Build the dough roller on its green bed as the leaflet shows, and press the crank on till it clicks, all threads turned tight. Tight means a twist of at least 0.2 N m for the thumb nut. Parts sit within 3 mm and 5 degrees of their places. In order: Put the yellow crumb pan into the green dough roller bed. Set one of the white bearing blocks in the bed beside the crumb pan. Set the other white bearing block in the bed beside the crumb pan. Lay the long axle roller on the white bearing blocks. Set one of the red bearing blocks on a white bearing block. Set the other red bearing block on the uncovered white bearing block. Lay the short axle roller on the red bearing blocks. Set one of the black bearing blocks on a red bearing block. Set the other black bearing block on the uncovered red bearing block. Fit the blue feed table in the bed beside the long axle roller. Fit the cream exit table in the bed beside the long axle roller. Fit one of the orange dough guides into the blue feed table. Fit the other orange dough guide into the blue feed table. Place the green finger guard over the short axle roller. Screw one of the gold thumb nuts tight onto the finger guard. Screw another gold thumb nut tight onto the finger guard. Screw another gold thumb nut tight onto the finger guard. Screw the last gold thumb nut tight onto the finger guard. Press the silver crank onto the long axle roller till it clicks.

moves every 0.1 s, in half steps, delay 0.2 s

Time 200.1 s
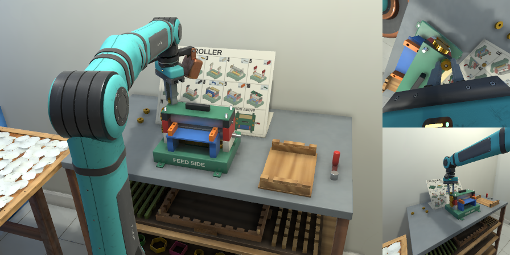C530 R471643540500600500466500594023

R502498498500610500500
R502498498500574500500
R498498498500464500500
hold
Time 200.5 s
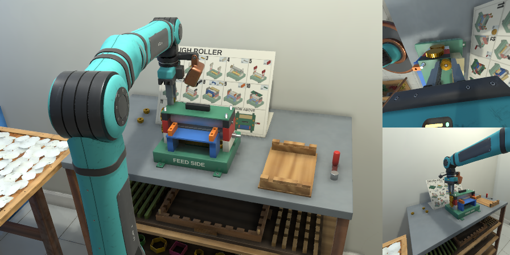C530 R471643540500600500531500595025

R498498499
hold
hold
R500498498500500500510
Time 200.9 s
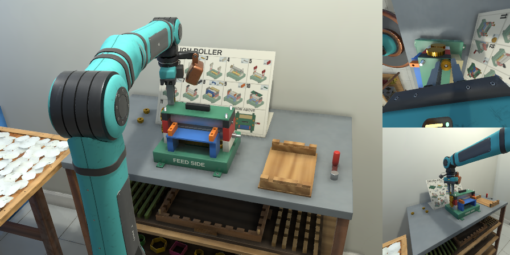C530 R471643540500600500506500600023

R500498498500500500509
hold
hold
R500488498
R500472498
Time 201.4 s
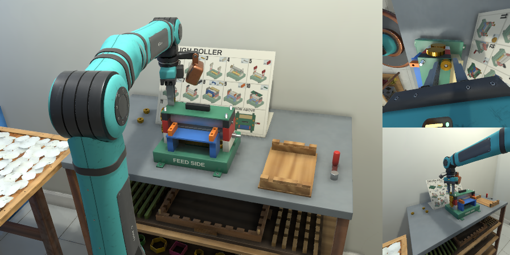C530 R471643540500600500506500600032

R490452507502490500500
R473436522500472500500
R456444542500454500500
R441470559500440500500
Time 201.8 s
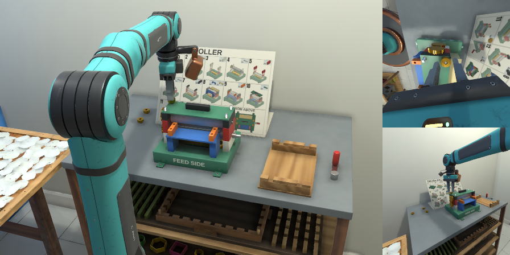C530 R469636541500600500499500600032

R437502566500430500509
R438522565500424500500
R444532562500422500500
R448538557502420501500
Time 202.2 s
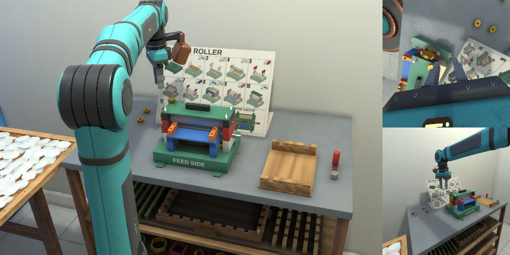C530 R457635555500600499451501587032

R453542555502420501500
R455546553502418501500
R458550552501418501500
R459554550501420502500
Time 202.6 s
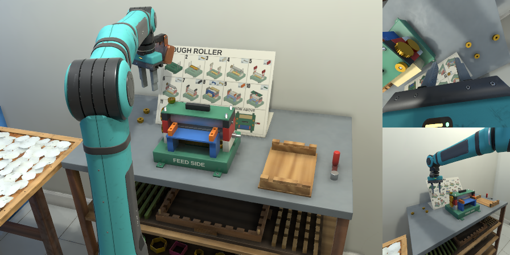C530 R449642564500600500418500557041

R461558547501420502500
R463562547501422502500
R466568544500422500500
R469576542502426500500
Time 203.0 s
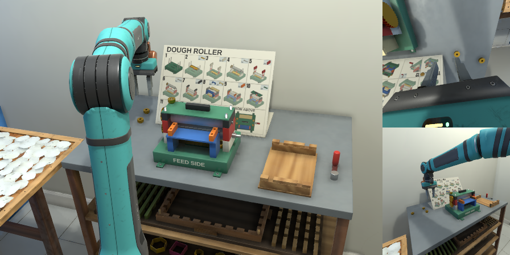C530 R442653573500600500400500507041

R472578535502434500500
R479576525502448502500
R488562513499462502500
R496546505500478500500
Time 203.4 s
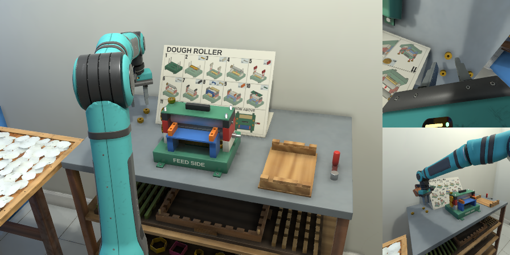C530 R436668581500600500406500465041

R498528499
hold
hold
hold
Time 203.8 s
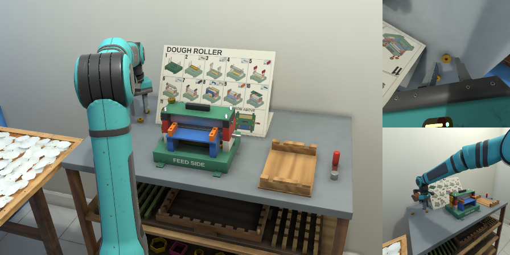C530 R436675581500600500410500456041

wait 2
R500508500
R500518500
R500532500
R500536500
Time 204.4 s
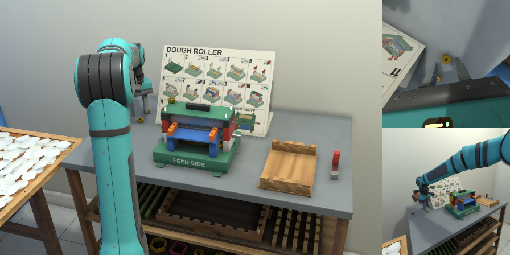C530 R436677582500600500410500456041

R500532500
R500520500
R501508498
hold
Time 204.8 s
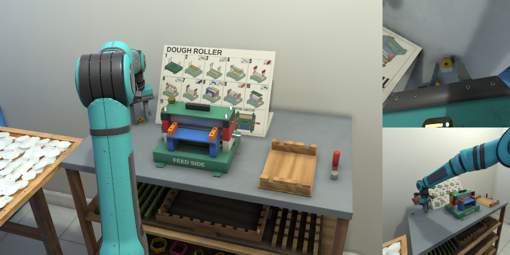C530 R436683582500600500410500456041

hold
R501498498502500501472
hold
hold
hold
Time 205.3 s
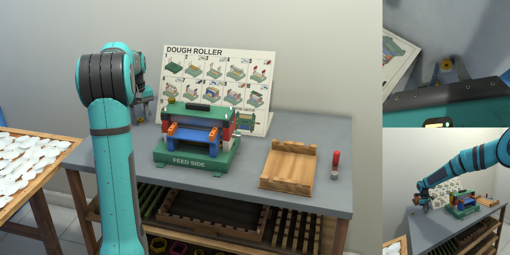C530 R436683582500600500410500456027

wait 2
R501482498
R502462496500498500500
R506434487500484500500
R512416477500468500500
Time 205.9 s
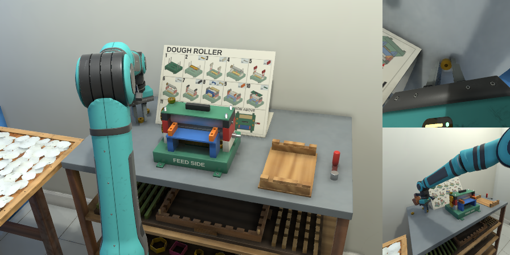C530 R436682582500600500410500456025

R520408463500452500500
R525410452500440500500
R529418447498434499500
R530422443499432499500
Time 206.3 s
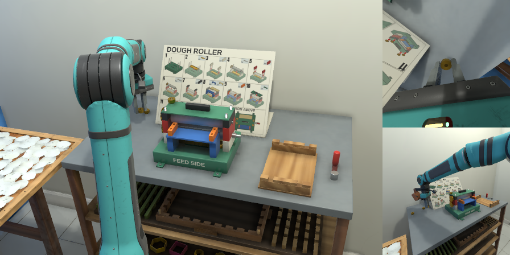C530 R438667577499600500422500437025

R531428444499430498500
R531432444500428500500
R530438443500426500500
R532440440500426500500
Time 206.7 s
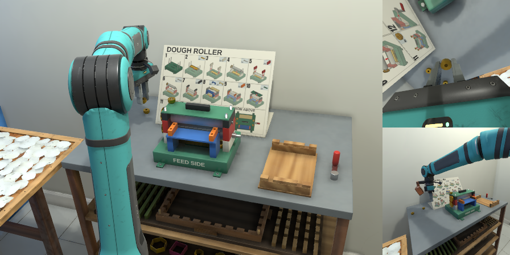C530 R444653567500600500458500409025

R534442440500426500500
R534444437500426500500
R533448436498426498500
R536450431498426498500
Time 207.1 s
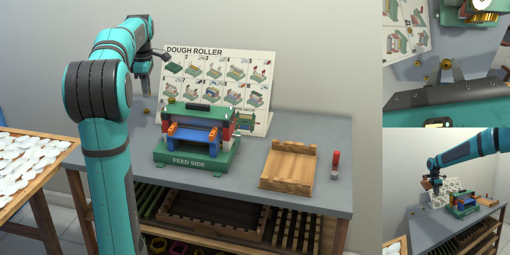C530 R450642556499600500505500400025

R539452429500428498500
R541458423500430500500
R544468417500434500500
R545482417498438499500
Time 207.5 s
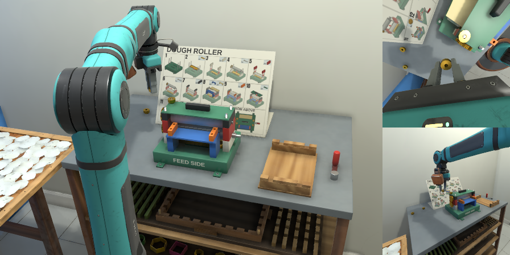C530 R458633542500600501555501416025

R540504427498450499500
R530526442499462499500
R517534467500478500500
R506530485500490500500
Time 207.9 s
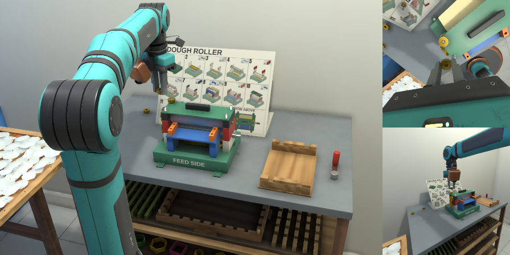C530 R465632529500600500578500438025

R502516496
hold
hold
R498498497
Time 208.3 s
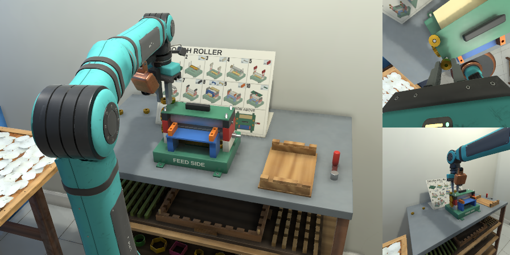C530 R466637527500600500583500444025

hold
R499498498
hold
R501500497
R501504497500498500500
R501508497
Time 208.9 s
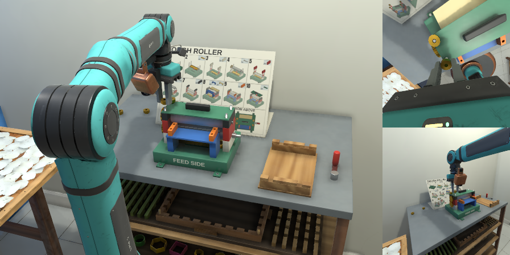C530 R466637527500600500582500443025

R499510498
R499510498
R499508498
R499508498
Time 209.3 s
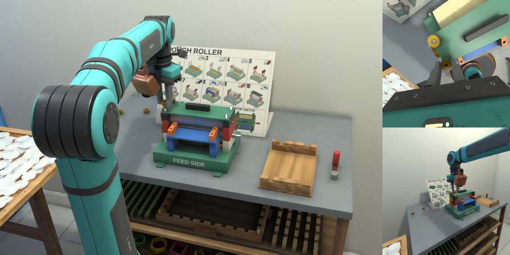C530 R466639526500600500583500444025

R499508498
R499508498
R501510497
R501508497
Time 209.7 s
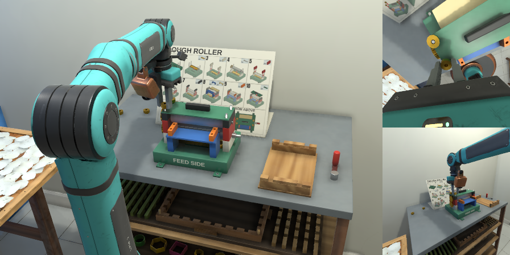C530 R466641526500600500583500444025

hold
hold
R500502500500544500500
R500502500500588500500
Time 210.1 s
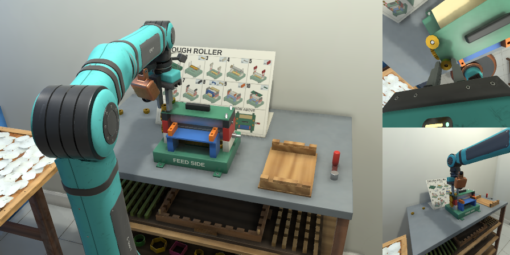C530 R466642526500600500583500444025

R500502500500616500500
R500502500500622500500
R500502500500624500500
R502502501500624500500
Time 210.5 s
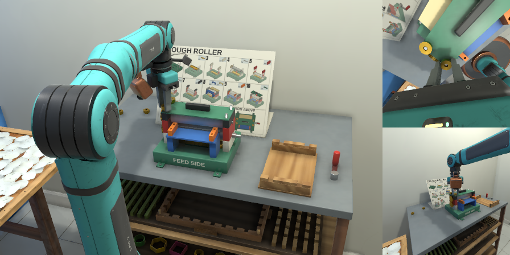C530 R466642526500600500543500410025

R502502500500624500500
R502502500500622500500
R502502499500622500500
R502502499500624500500
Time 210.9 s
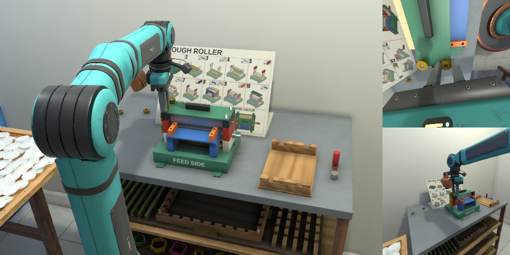C530 R466642526500600500456500410025

R503502498500624500500
R504502498500624500500
R504502498500624500500
R503502497500624500500
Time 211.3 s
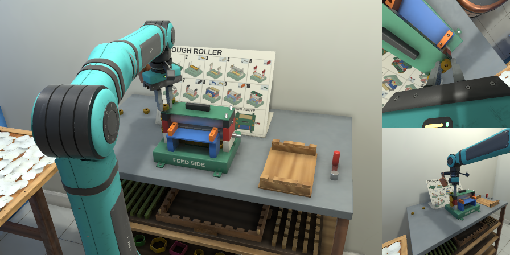C530 R466642526500600500409500459025

R502502498500624500500
R502502498500624500500
R503502497500624500500
R503502496500622500500
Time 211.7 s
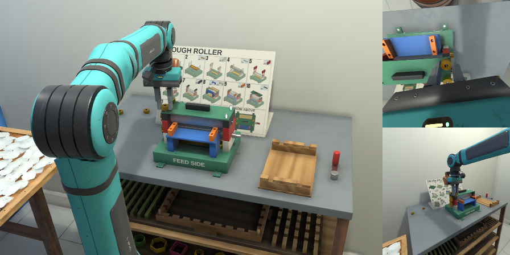C530 R466642527499600500407499536025

R502502496500622500500
R501502496500624500500
R502502497500624500500
R501502496500624500500
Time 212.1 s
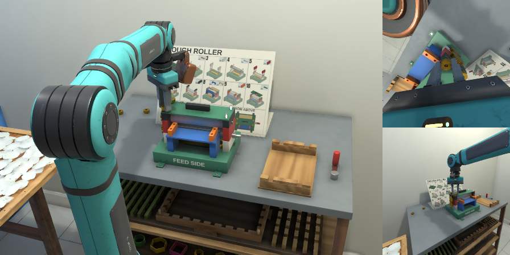C530 R466642526500600500460499592025

R500502496498624500500
R500502496498624500500
R501502496500624500500
R501502497500622500500
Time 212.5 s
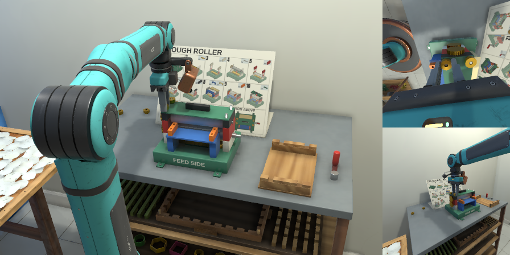C530 R466642526500600500538500593025

R500502497498622501500
R500502497499616502500
R499502497500580500500
R501502498500538500500
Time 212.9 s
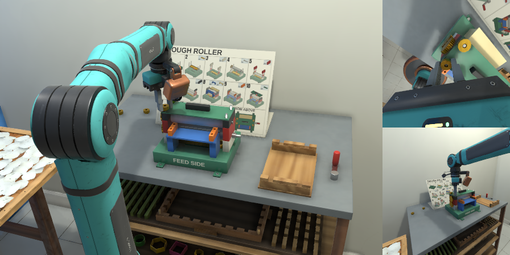C530 R466642526500600500592500539025

hold
hold
hold
R500498498
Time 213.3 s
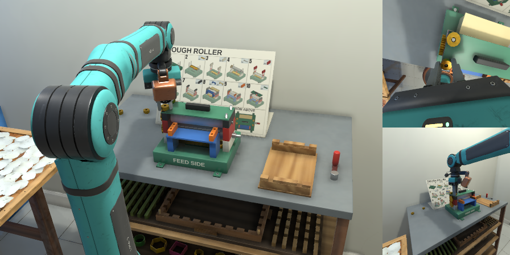C530 R466642526500600500599500514025

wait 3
R500498498500500500510
R500498498500500500508
hold
hold
R498498498500484500500
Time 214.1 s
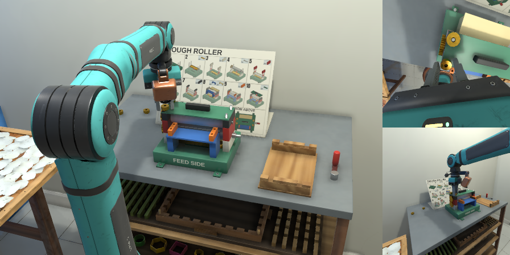C530 R466642526500600500599500514033

R500500498500444500500
R500500498500406500500
R501500498500384500500
R500498500500378500500
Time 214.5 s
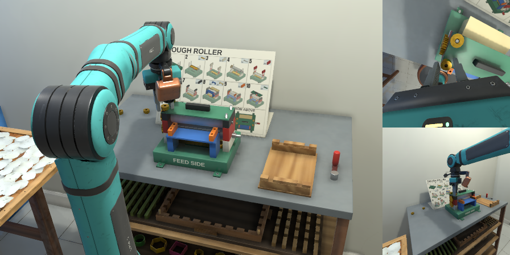C530 R466643526500600500586500552033

R500498500500376500500
R499498499500376500500
R498498497500376500500
R499498496500378500500
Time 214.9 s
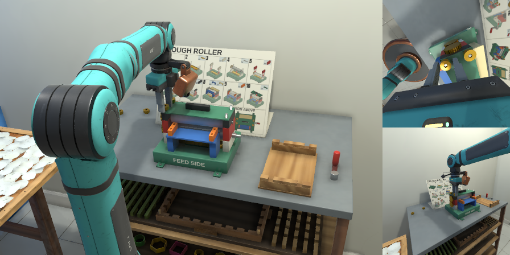C530 R466643527500600500522500597033

R500498498500378500500
R500498498502378500500
R501498498502378501500
R499498497500378500500
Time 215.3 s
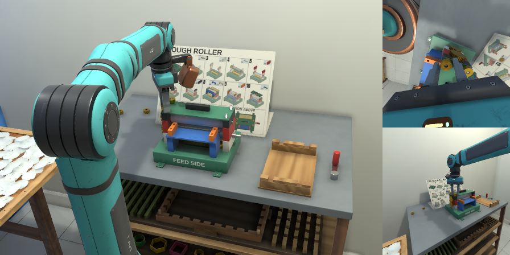C530 R466643526500600500446500584033

R500498497500376500500
R499498498500376500500
R501498497500378500500
R499498498500378500500
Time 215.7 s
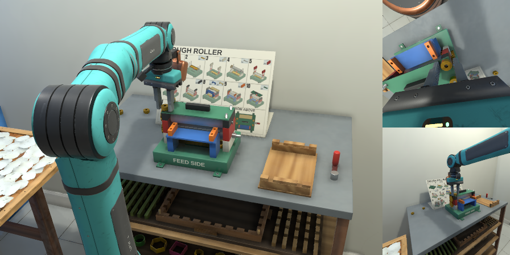C530 R466643526500600500404500530033

R500498498500378500500
R500498498500378502500
R501498498500378500500
R501498498500376500500
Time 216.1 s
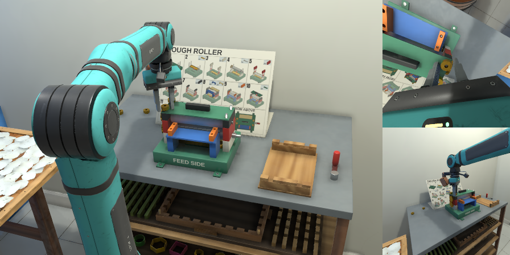C530 R466643526500600499412500453033

R500496497500376500500
R499496498500378500500
R499498498500378500500
R499498498500378500500
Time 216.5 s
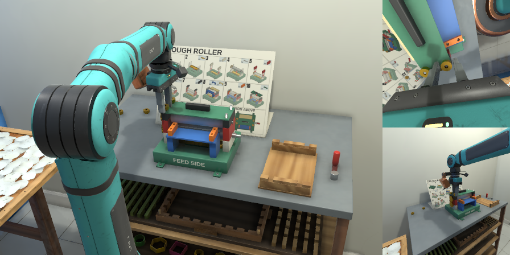C530 R466643526501600500472500404033

R500498498500378500500
R500498500500378500500
R500498500500376500500
R501498498500392500500
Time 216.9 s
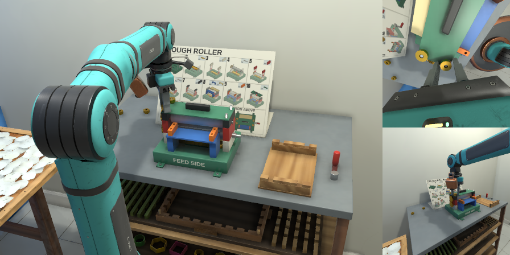C530 R466643526500600500549500413033

R500498497500434500500
R499498498500490500481
R499498498500552500500
R499498498500596500500
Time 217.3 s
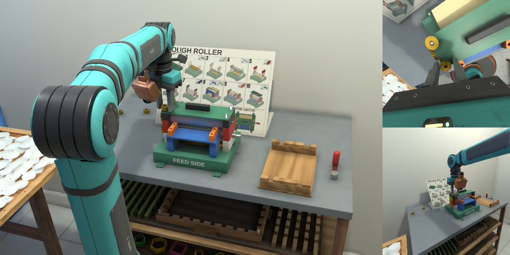C530 R466643527500600501581500441025

R500498497500618500500
R500498497500624500500
R501498498500624500500
R501498498500624500500
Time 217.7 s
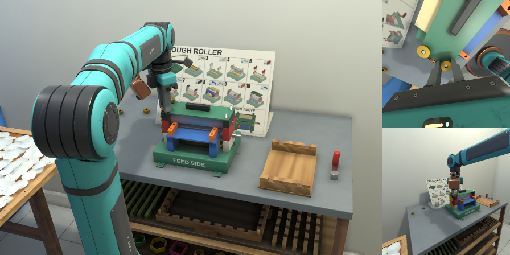C530 R466643526500600500530500405024

R500498498500622500500
R500498498500622500500
R499498498500622500500
R499498498501624502500
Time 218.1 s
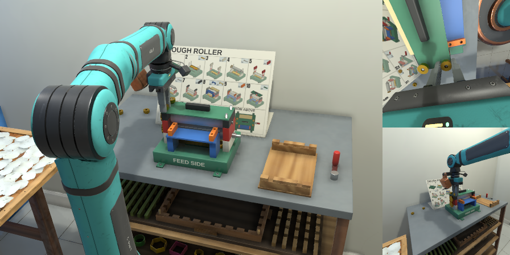C530 R466643526501600500452500412024

R502498499501624502500
R501498498500624500500
R501498498500622500500
R501498498500622500500
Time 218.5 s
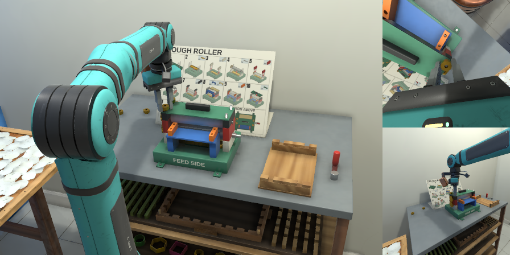C530 R466643526500600500404500473024

R500498500500622500500
R502498500500624500500
R502498499500624500500
R502498499502622499500
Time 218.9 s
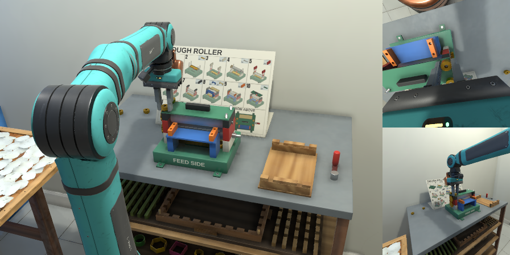C530 R466643526500600499413500550024

R501498499501622499500
R501498498501622498500
R503498499500624500500
R502498499500624500500
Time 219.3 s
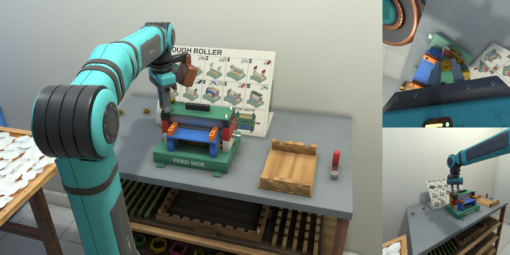C530 R466643526499600500475500597024

R502498498500624500500
R502498498500622498500
R501498497499622498500
R502498499500622500500
